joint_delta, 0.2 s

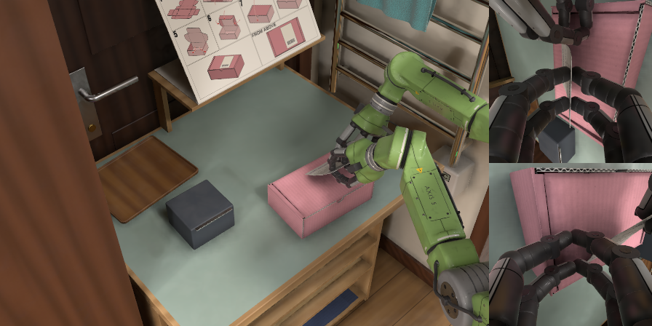R joints 4 15 47 29 69 -106 -52, 619 -88 83, 10 58 -81, 11 80 58, 0, tips 18 -4 144, 18 6 147, -18 9 148, -18 -1 143. L joints -30 -23 70 57 5 -77 46, 582 -20 136, 67 -9 -74, -73 10 -67, 0, tips 19 5 146, 18 -6 146, -18 -6 146, -18 5 146. Torso joints 739. Base. Camera -29 774 1140, 54 -45 -71, -67 -74 -4

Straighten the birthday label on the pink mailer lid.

R499512483490502506491500t500506498i500485493m500482492r500506498 L501500503514485516495500t500492496i500512494m500512494r500488494 B500500500
